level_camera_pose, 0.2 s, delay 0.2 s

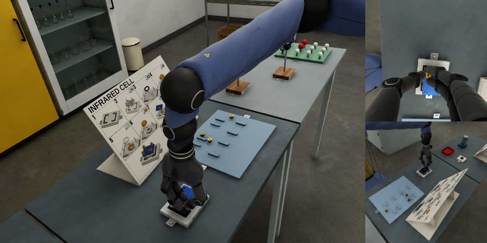R -57 630 524, -5 100 2, -84 -6 54, 0, tips 0 -12 176, 15 8 178, -15 12 178. Camera 684, -6 57 82, 100 10 0
R486658381495600502416494554000t500500500i500500500m500500500

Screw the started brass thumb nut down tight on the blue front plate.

R486656382495600503405494530010t500494501i500508501m500505500
